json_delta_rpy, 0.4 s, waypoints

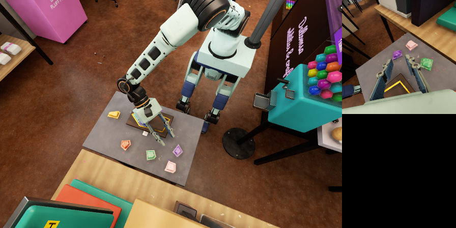R 564 -70 73, 27 68 -68, 93 -37 0, 44. Base. Camera 757 26 745, -41 -17 -90, -42 91 2

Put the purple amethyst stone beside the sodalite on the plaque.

{"arm": {"position": {"x": 13.6, "y": 58.0, "z": -17.0}, "rotation": {"roll": 1.0, "pitch": -0.3, "yaw": -13.1}}, "base": {"forward": -0.6, "left": 0.0, "turn_left": 0.0}}
